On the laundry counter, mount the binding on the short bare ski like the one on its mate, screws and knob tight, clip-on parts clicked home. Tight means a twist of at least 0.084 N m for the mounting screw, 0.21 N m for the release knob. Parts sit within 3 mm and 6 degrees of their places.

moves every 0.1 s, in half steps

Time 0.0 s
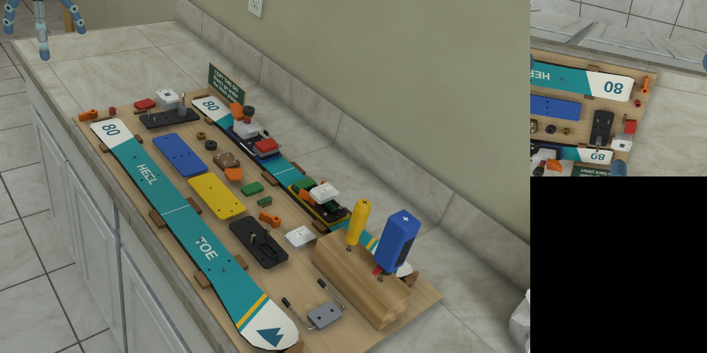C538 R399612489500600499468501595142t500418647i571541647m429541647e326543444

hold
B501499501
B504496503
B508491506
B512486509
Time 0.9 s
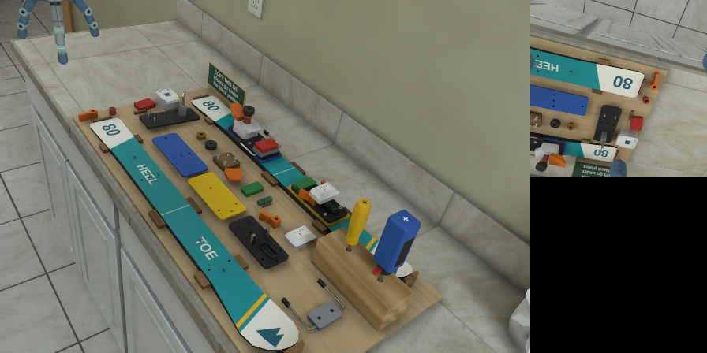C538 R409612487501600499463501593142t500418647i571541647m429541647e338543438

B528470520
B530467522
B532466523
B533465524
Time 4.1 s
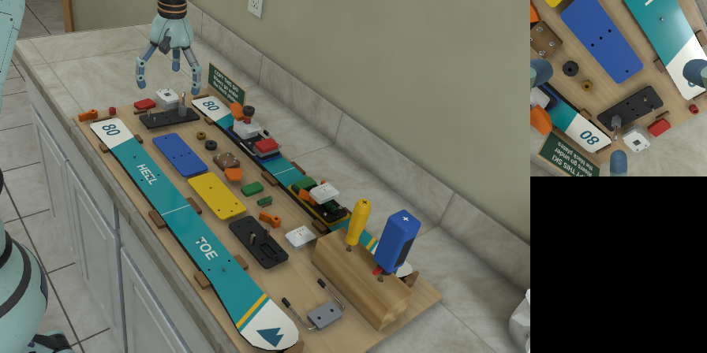C538 R463635497500600499411501545114t500434647i556532647m444532647e416548428

R497622525503432500500t500505500i491495500m509495500
R499622518501434499500t500506500i496498500m504498500
R500620511501440499500t500507500i497498500m503498500
R500614506503450500500t500501501i493496500m507496500
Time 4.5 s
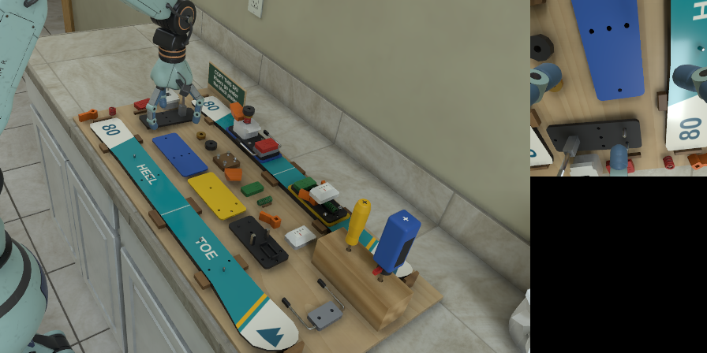C538 R463661501500600500400500499099t500441647i549529647m451529647e422554438

R500592503503468500500t500517500i472484496m528484496
R500560500500486500500t500503500i501500500m500500499
R500530497t500501499i507504500m493504500
hold
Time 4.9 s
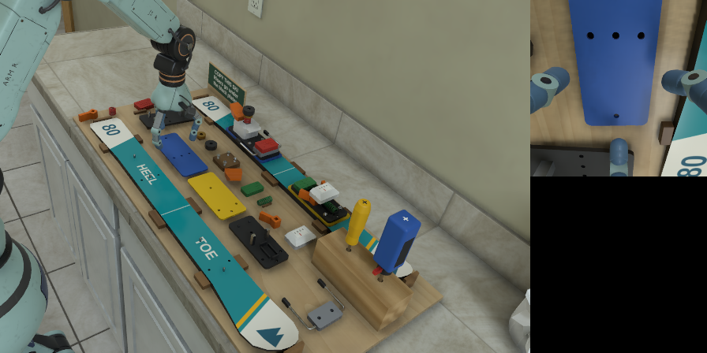C538 R463673501499600500401499488089t500445647i545526647m456526647e426559443

R500500500
hold
hold
R501506501501500499500
R501514501
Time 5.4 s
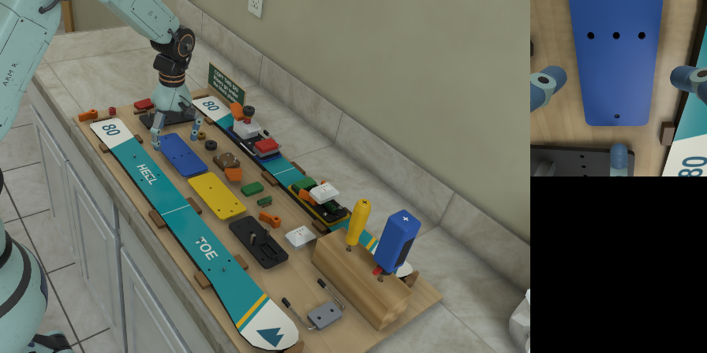C538 R463673501500600500401500489095t500444647i548528647m452528647e426559443

R501518501
R501520501
R501518501
R501514499
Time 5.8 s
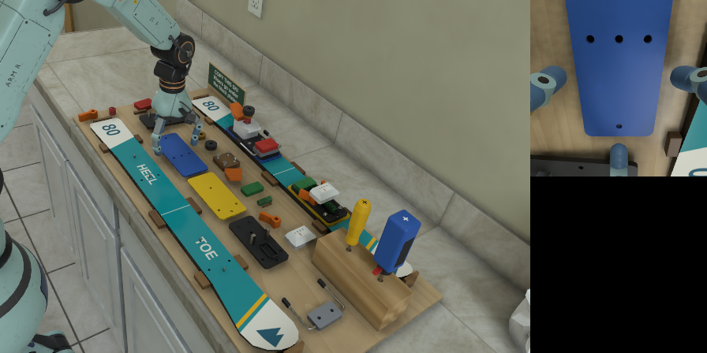C538 R463677502500600500401500489095t500444647i548528647m452528647e427560445

R501510499
R500506500
hold
Rt500506500i496497500m504497500
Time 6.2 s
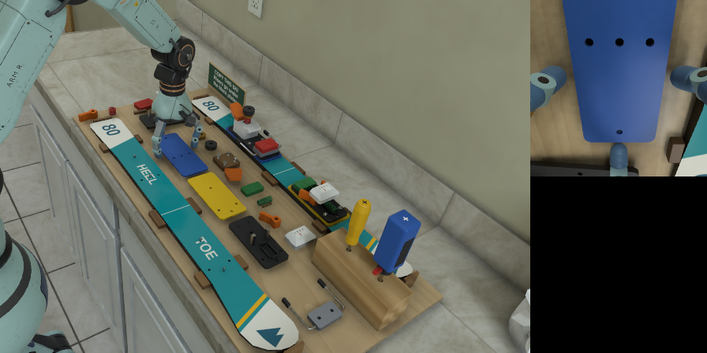C538 R463679502500600500401500489095t500444647i548528647m452528647e427561446

hold
Ri496497500m504497500
Rt500504500i496498500m504498500
Rt500504500i495498500m504498500
Rt500504500i495498500m504498500
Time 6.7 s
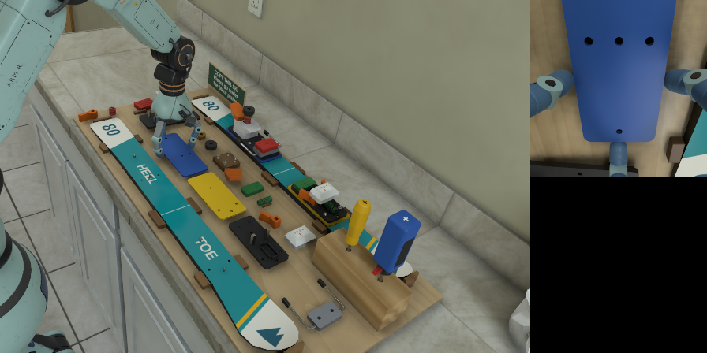C538 R463679502500600500401500489082t500452647i542525647m457525647e427561446

Rt500501500i499500500m501500500
Rt500503500i496497500m505498500
Rt500507499i492494499m509495499
Rt500510499i488492498m512493498
hold
R500498500
R500492500
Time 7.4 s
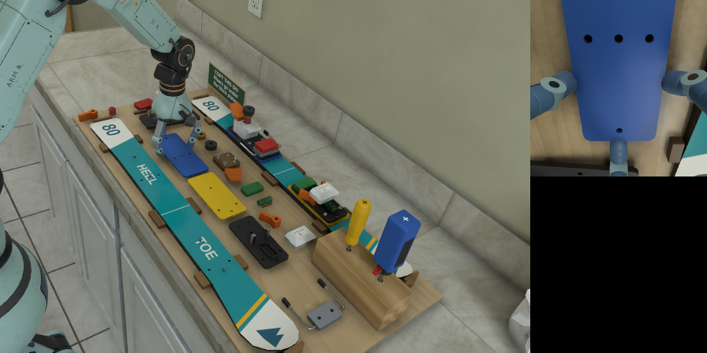C538 R463679502500600500401500489078t500453647i541524646m460523646e427561445

R500486500
R500480500m509494499
R500478500
R500480500
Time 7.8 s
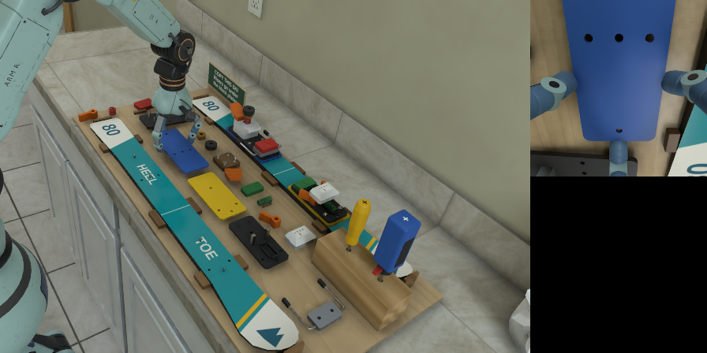C538 R463675502500600501401500489077t500453647i541524646m460523646e426559444

R500488500
hold
hold
hold
R492484486
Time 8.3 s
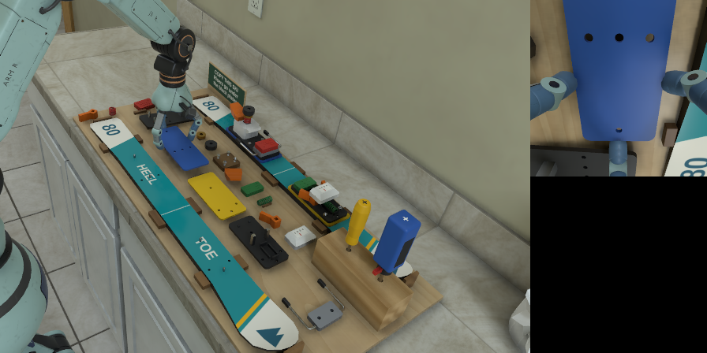C538 R463673502500600500401500489077t500453647i541524646m460523646e426559443

R479470467
R462472439499500499500
R451484419
R447498415i490492499m509496499
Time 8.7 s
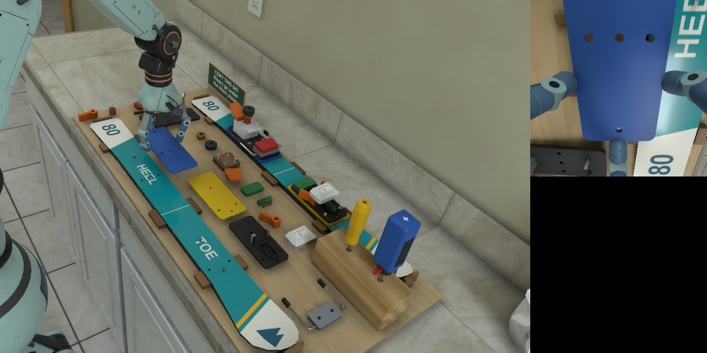C538 R456668490501600500401501489077t500453647i541524646m460522646e419551433

R451512419497500500500
R466526446
R485532476
R496522493
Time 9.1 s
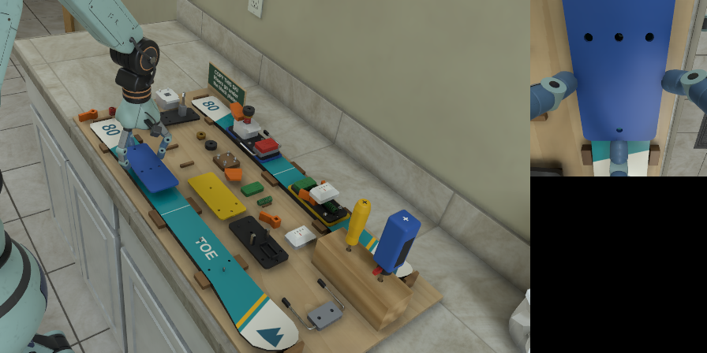C538 R448673477501600500401501489077t500454647i542523647m461523646e416548428

hold
hold
hold
R501504501
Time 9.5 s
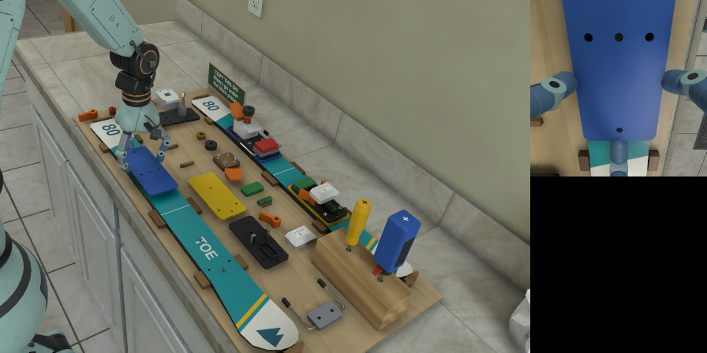C538 R448674477501600499401501488077t500454647i542523647m461523646e416548428

R501506501500502500500i489492498m508495499
R500506500
R500506500
R500506500
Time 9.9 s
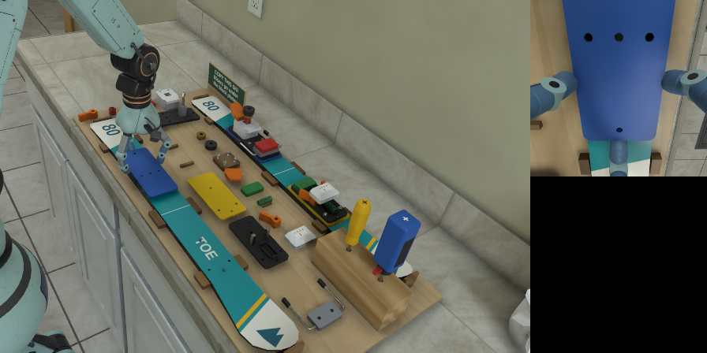C538 R448675477501600499401501489077t500454647i542523647m460523646e417549429

R500506500
R500504500501500501500
R501502499503500503500
hold
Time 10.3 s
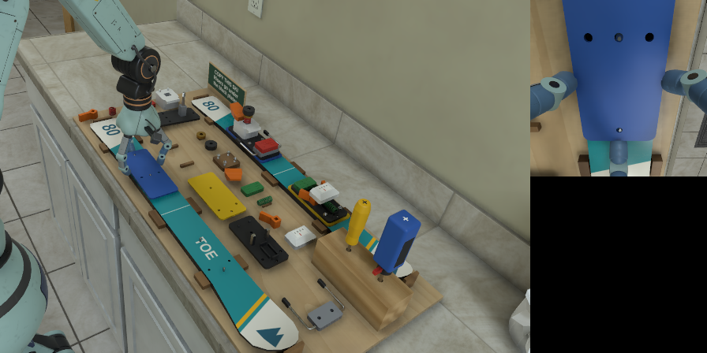C538 R448676477500600500401500489077t500453647i541523647m460523646e417549429

hold
hold
R500500500501500499500t500504499i494496499m504497499
Rt500501500i499500500m500500501
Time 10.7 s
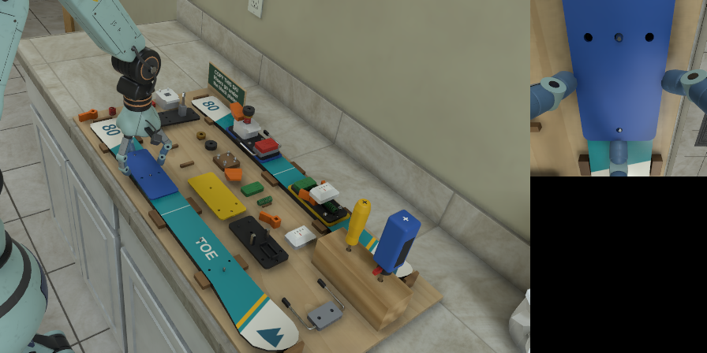C538 R448676477500600501401500489078t500453647i542524647m460523646e417549429

R500500500500500500500t500498500i502501500m498501500
Rt500496500i503502500m497502500
Rt500497500
Rm498501500
Ri501500500
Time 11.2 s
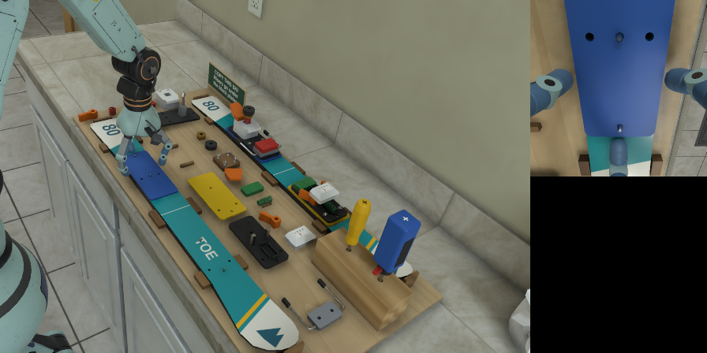C538 R448676477500600501401500489085t500449647i544525647m457525646e417549429

Ri499500500m499501500
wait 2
R500486500
R500470503500502500500
R503454511499508501500
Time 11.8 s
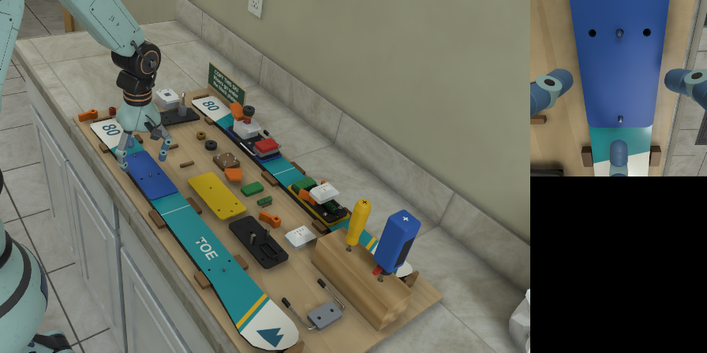C538 R448672478500600501400500491085t500449647i544526647m456525646e416548427

R507444524499514501500
R511448542499522501500
R515454558499528501500
R520462568499532501500
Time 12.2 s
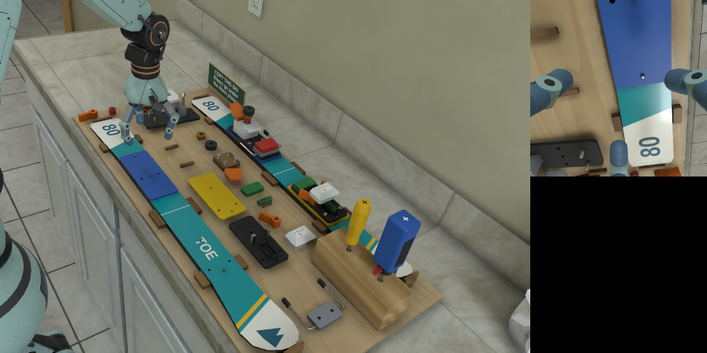C538 R451661488499600500400499509085t500449647i544526647m456525646e415548427

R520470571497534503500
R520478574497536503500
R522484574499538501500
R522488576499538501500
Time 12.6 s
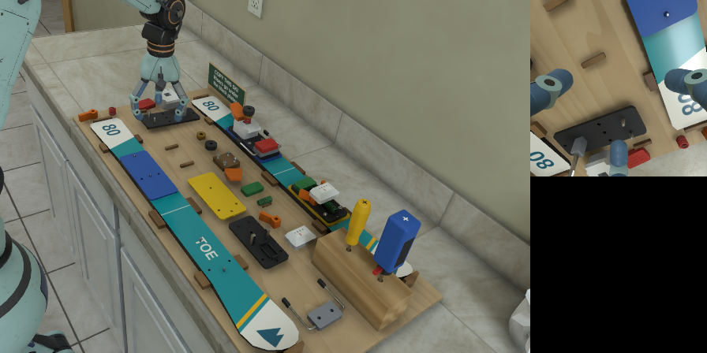C538 R456656504497600498407498536085t500449647i544526647m456525646e419553437

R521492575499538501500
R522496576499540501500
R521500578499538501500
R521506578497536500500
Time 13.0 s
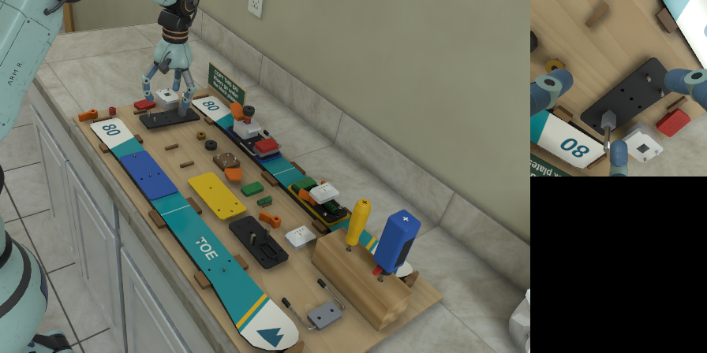C538 R460655521496600497421498562085t500449647i544526647m456525646e424562449

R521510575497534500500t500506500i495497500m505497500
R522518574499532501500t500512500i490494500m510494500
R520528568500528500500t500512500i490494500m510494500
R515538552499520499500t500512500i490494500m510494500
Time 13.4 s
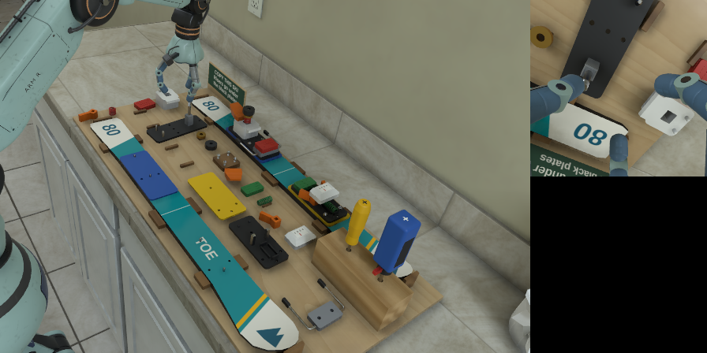C538 R465660536495600496437500578064t500461647i535520647m465520646e429576462

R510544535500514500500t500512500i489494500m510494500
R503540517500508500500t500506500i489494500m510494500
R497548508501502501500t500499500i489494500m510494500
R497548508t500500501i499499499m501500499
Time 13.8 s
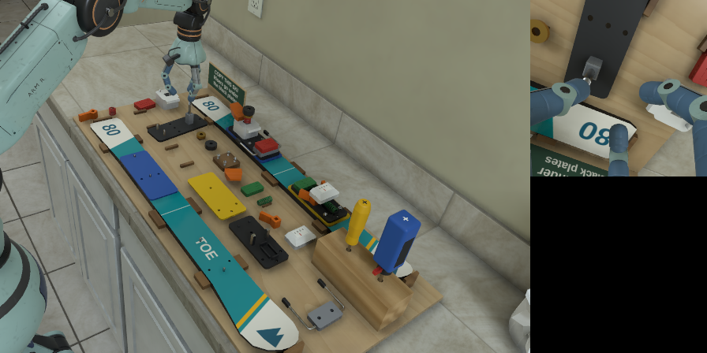C538 R466662538497600494442503582044t500464644i523514647m476514647e430582467

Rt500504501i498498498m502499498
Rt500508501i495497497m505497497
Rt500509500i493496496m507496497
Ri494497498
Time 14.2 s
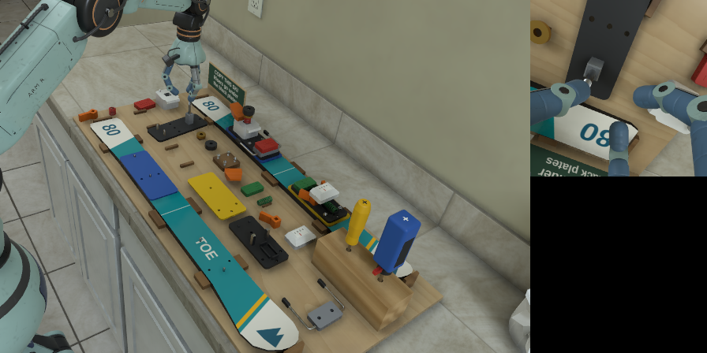C538 R466662538498600493442505582036t500466643i518511643m481511643e430583468

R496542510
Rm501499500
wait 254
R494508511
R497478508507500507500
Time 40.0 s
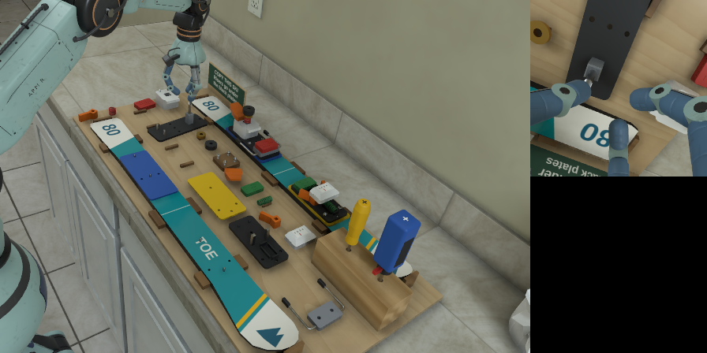C538 R466661538498600493442504581033t500465644i517510643m482510643e430583467

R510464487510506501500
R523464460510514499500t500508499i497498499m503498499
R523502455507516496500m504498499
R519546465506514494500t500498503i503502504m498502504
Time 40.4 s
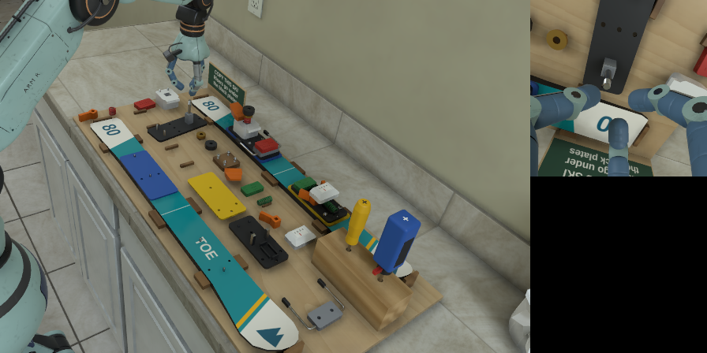C538 R469657533499600499449500586024t500475644i515509643m484509643e430575460

R510564484503508497500t500499503m497502504
R503554494t500500502i504502503
R500532497t500504501
Rt500501500i499499500m501499500
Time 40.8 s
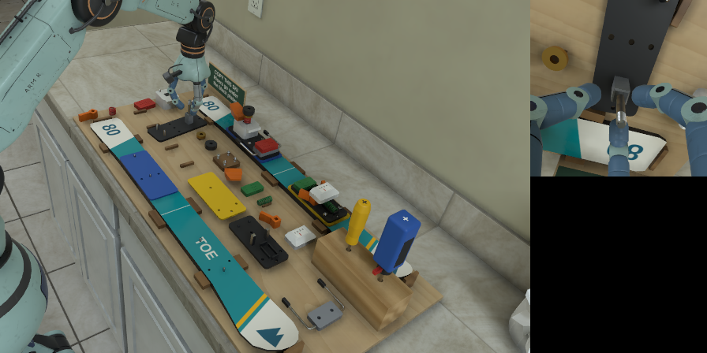C538 R471668531500600500452500588030t500475646i519511646m481511647e431575460

Rt500504499i494497498m506496498
Rt500502500i501500500m499500500
R499502501
R499508501i503502501m497502501
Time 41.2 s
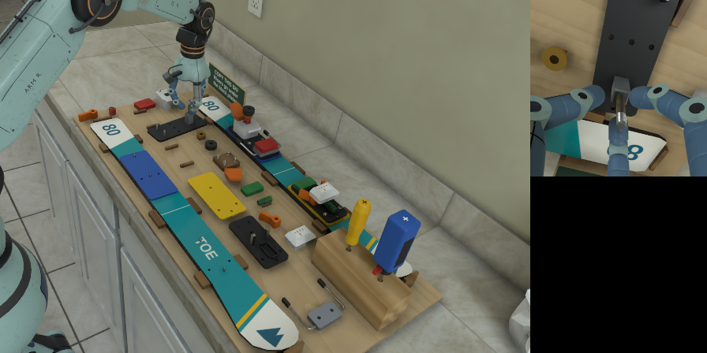C538 R471668531500600500452500588026t500478646i518510646m482510646e431575460

R499516501500500497500
R497522503500498497500
R496522504
R497520503
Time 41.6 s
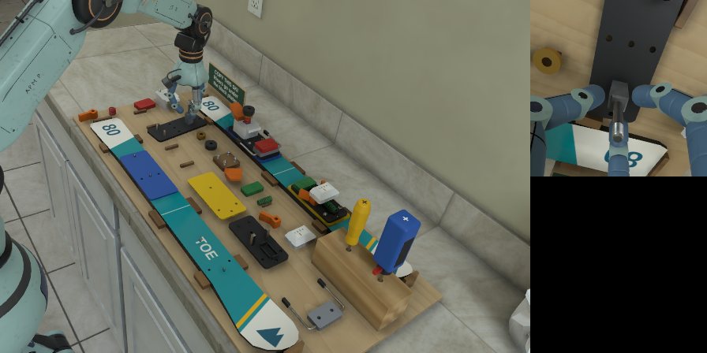C538 R470672531501600500452501587028t500478647i519511646m481511647e431576461

R500516500
R500510500
R500506500
R500504500
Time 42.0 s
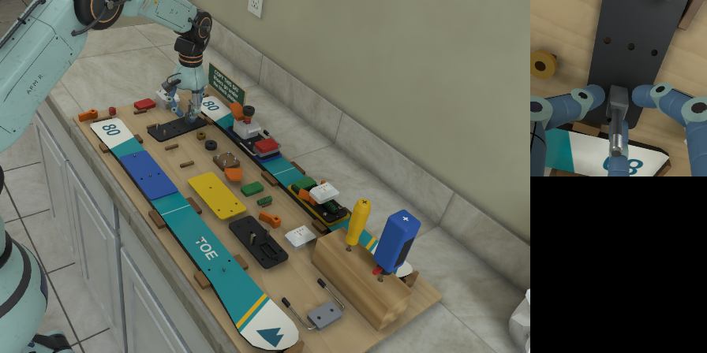C538 R470674531501600500451501587028t500478647i519511646m481511647e431577462

hold
Rt500505500i496497500m504497500
hold
Rt500505500m504497500
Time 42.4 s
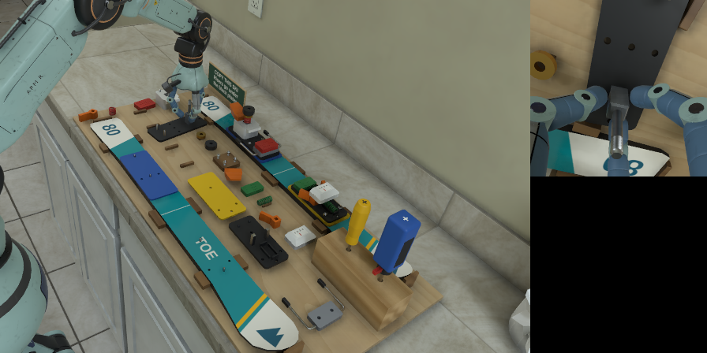C538 R470674531501600500451500587022t500481647i516509647m483509647e431577462

Rt500505500i496498500m505498500
Rt500505500i496498500m505498500
Rt500501500i499500500m505498500
Rt500505497i493496496m507496496
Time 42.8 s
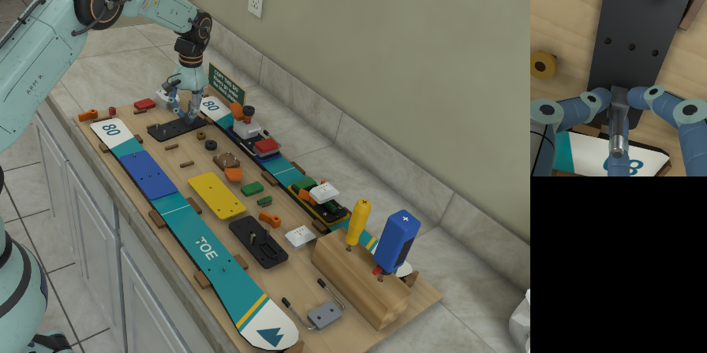C538 R470674531501600500452500587016t500484647i515509647m487508648e431577462

Rt500511494i486492491m513492491
Rm513492491
R500496500
R500490500i487492493m512494493
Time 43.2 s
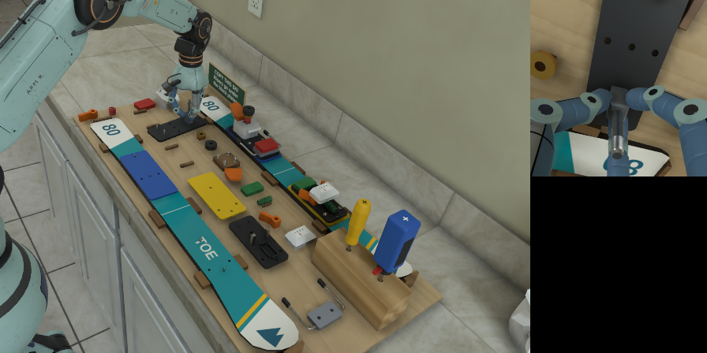C538 R470674531501600500451501587014t500485646i514508646m488507646e431577462

R500484500
R500482500
R500480500
R500480500t500511495i485492492m512493493
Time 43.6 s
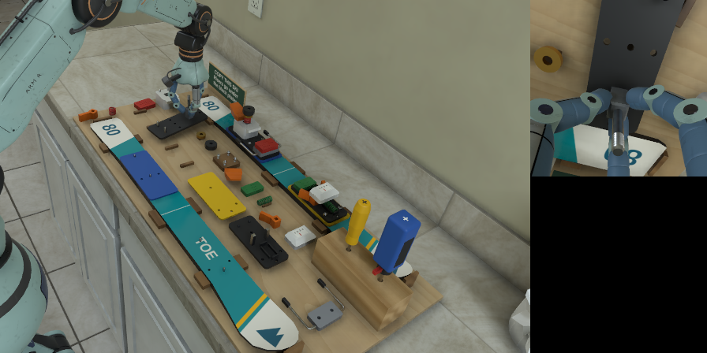C538 R470670531501600500452500587014t500485646i514508646m488507646e431576461

R500486500t500512494i483491491m514492492
Rt500514493i482490489m516491491
Rt500515492i481489488m517491490
hold
